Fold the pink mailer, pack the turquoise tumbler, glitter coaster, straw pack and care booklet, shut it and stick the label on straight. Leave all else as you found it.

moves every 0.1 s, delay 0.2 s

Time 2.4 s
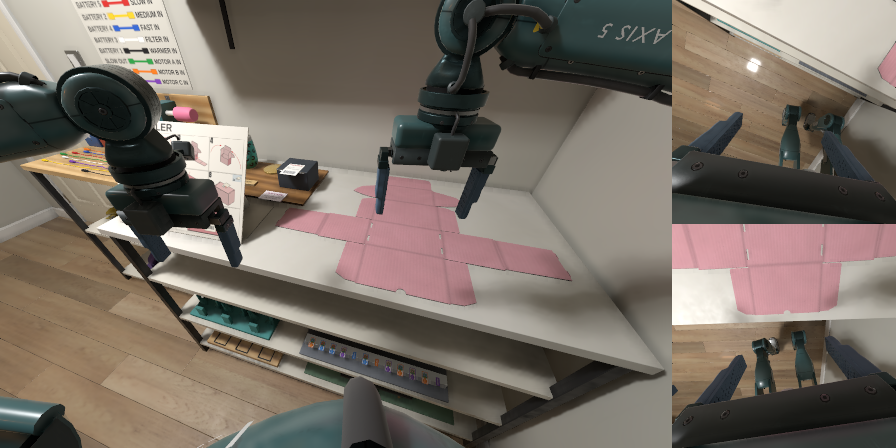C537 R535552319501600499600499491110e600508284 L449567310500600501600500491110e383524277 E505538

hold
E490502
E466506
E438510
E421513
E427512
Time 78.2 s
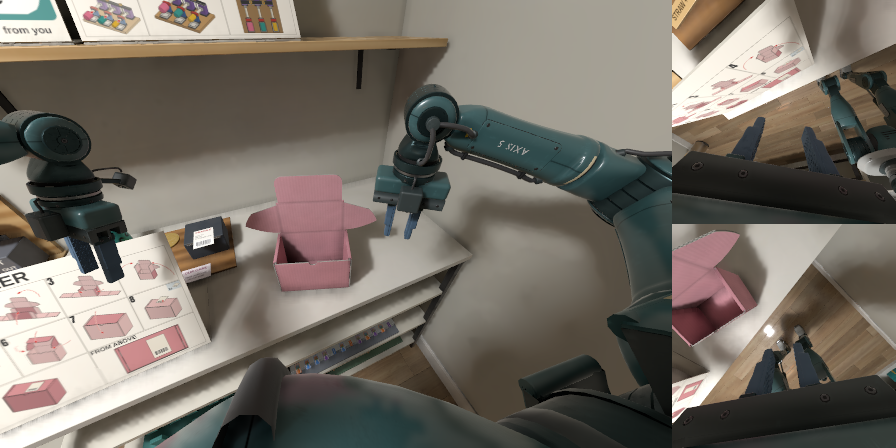C541 R533580328500600500597500478027e604543310 L403581306491595470596499470052e385512254 E485541

B496540430
B496540430
B496540430
B495539431
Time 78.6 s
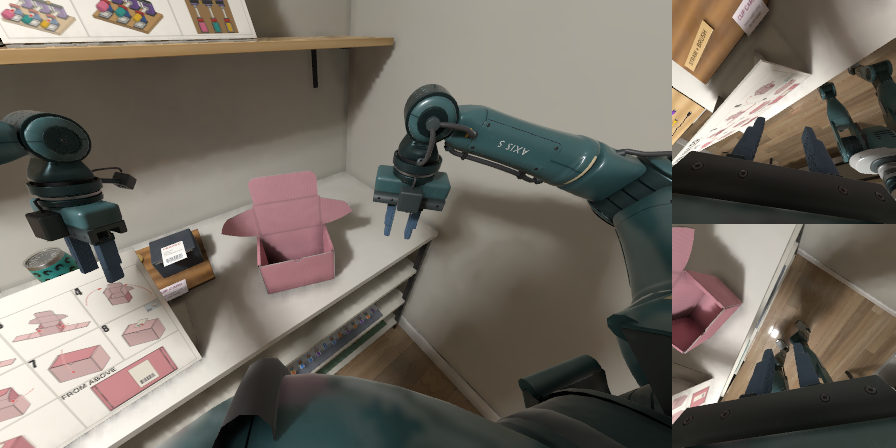C541 R533580328499600500597501478027e604543310 L403581306491595470596499470052e385512254 E485541

B495538432
B495537435
B496536438
B496533441
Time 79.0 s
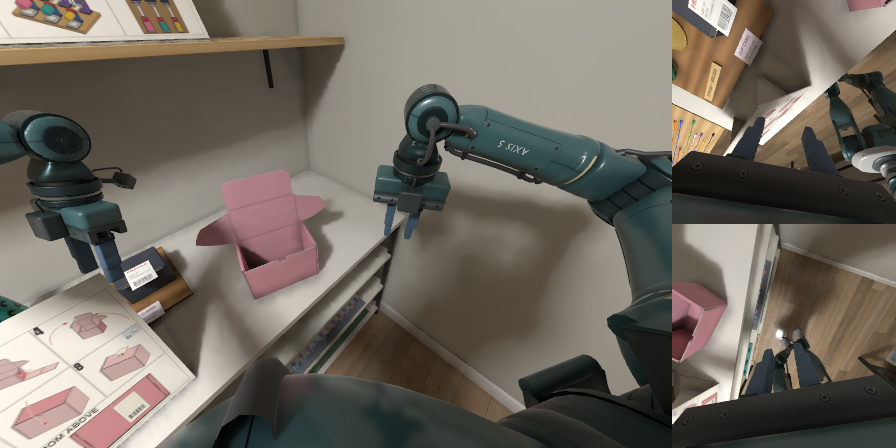C541 R533580328500600500597500478027e604543310 L403581306491595470595499470052e385512254 E485541

B496531445
B496528451
B497525456
B497522461
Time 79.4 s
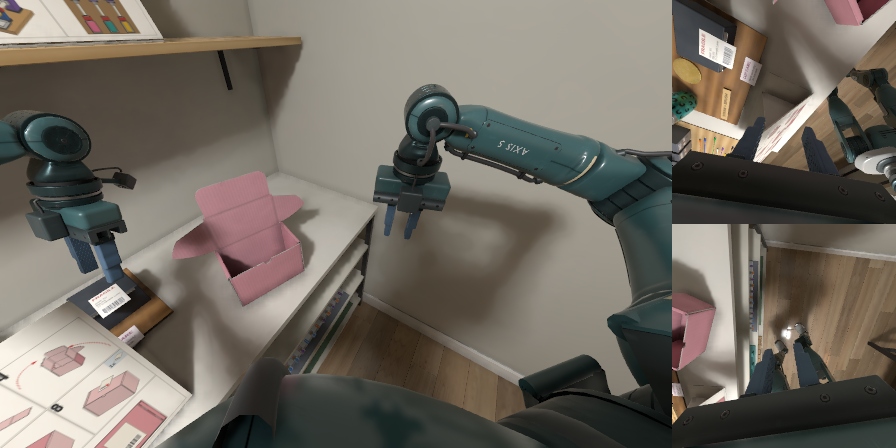C541 R533580328500600500597500478027e604543310 L403581306491595470595499470052e385512254 E485541

B497518468
B498515474
B498511480
B499507487
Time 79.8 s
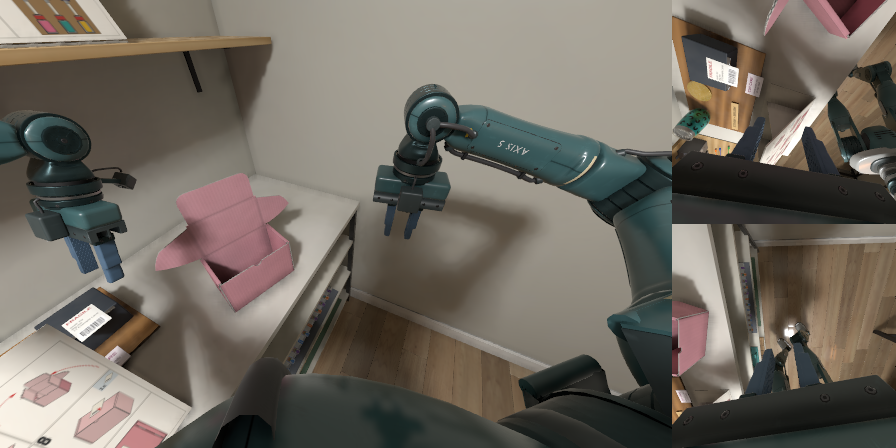C541 R533580328500600500597500478027e604543310 L403581306491595470595499470052e385512253 E485541

B499503494
hold
hold
hold
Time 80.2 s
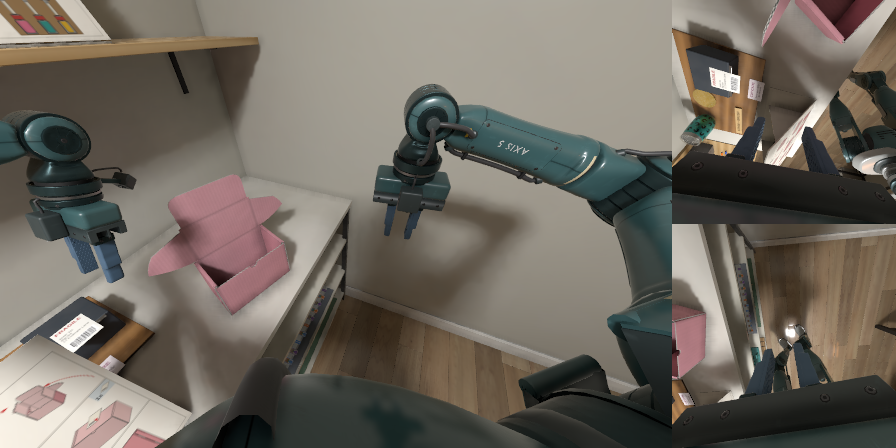C541 R533580328500600500597500478027e604543310 L403581306491595470595499470052e385512254 E485541

hold
L480507494e488513489
L461514487e479522479
L454521481e477528474
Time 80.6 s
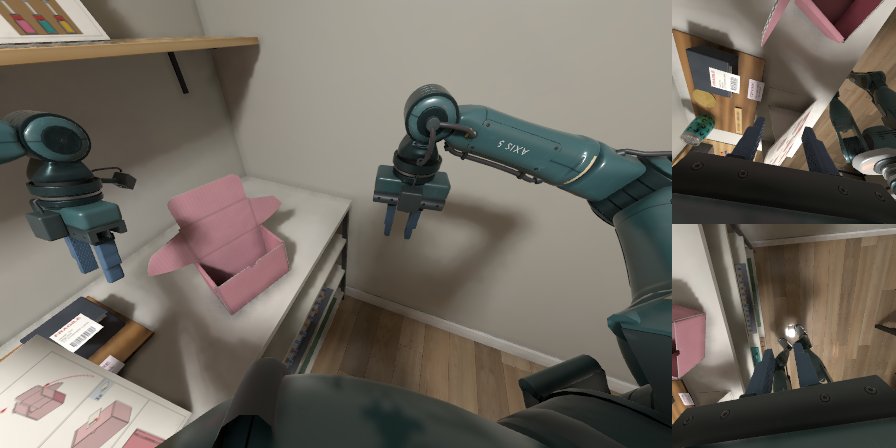C541 R533580328500600500597500478027e604543310 L403581306491595471595499470052e385512253 E485541

L457524479
L462529477e483525474
L465531477e486523476
L466533476e488524475
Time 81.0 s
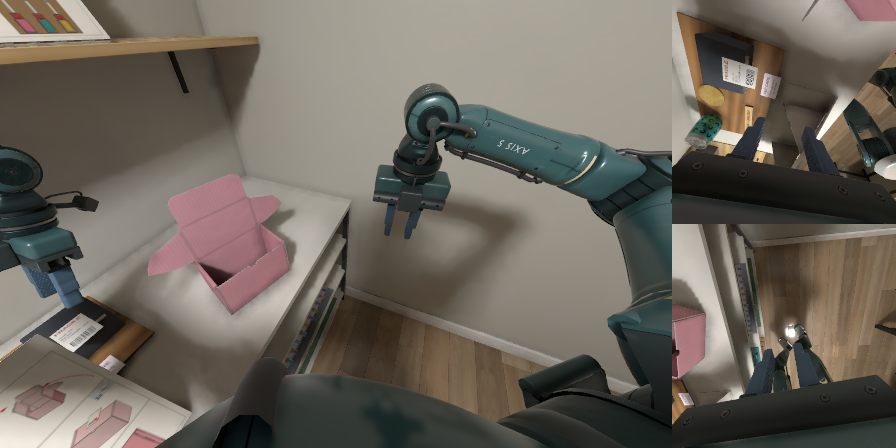C541 R533579328500600500597500478027e604543310 L384590298492595470596499471052e377522244 E485541

L466534476e490525476
L467533476
L467534476
L467534476e496517481
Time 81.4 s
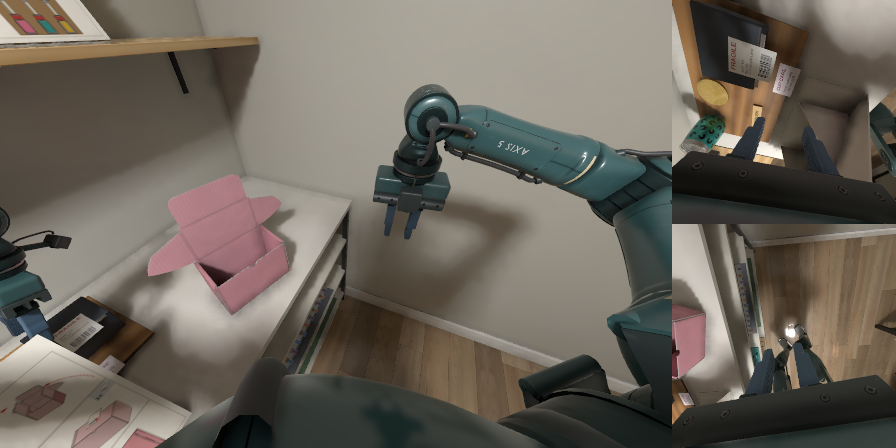C541 R533580328500600500597500478027e604543310 L370605288492595470596499471052e371532233 E485541

L468534475500501501500
L470535474
L473536473
L477538471
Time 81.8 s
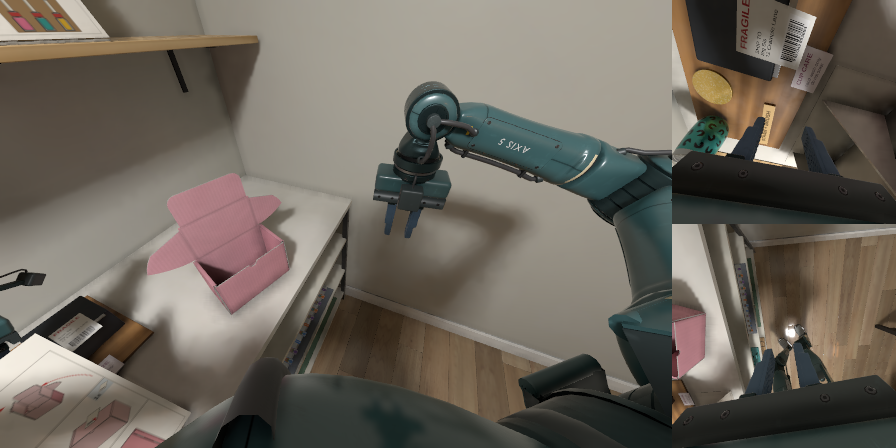C541 R533579328500600500597500478027e604543310 L356618277491595470595500470052e370538225 E485541

L481537471
L486531475
L491522482
L495511491
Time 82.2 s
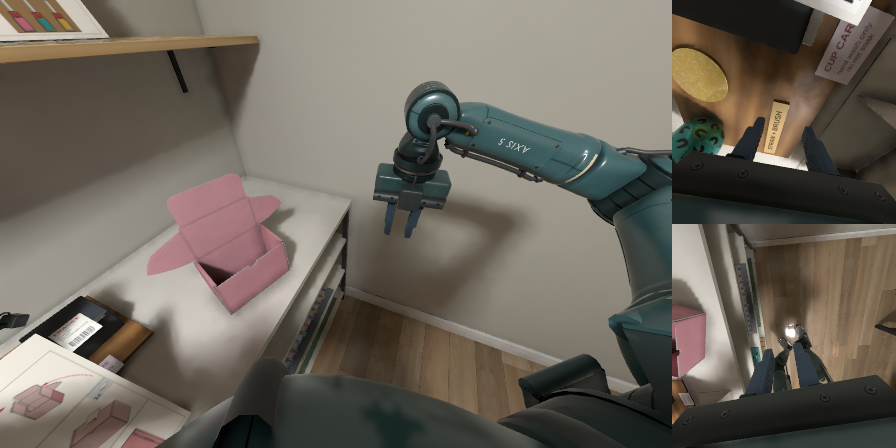C541 R533579328500600500597500478027e604543310 L347634265491595470595500470052e369543220 E485541

hold
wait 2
L501500500
hold
L500500500
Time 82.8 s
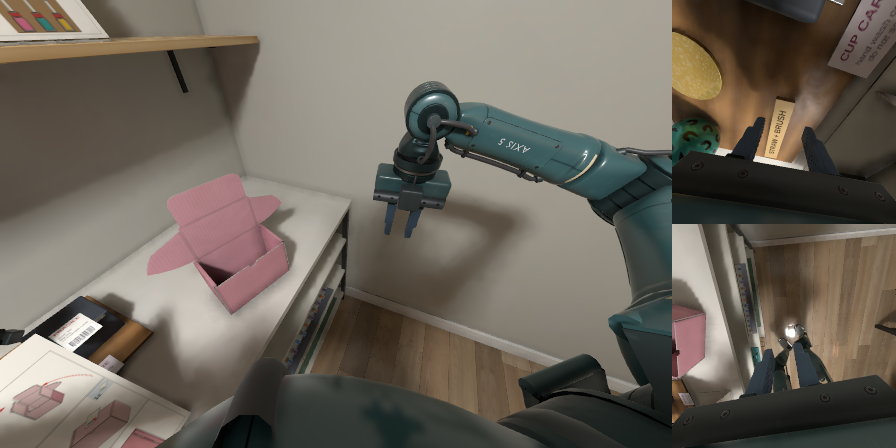C541 R533579328500600500597500478027e604543310 L345638262490595470595500470052e369545219 E485541

hold
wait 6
L498509501
L497518502500501500500
L498522502
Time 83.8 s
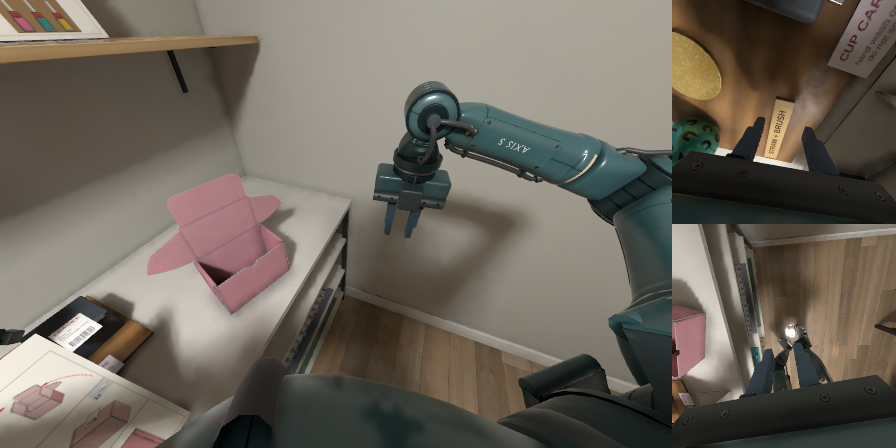C541 R533579328500600500597500478027e604543310 L345638262490595470595500470052e369545219 E485541

L499520502500501500500
L499517501
L499512500
L500506500
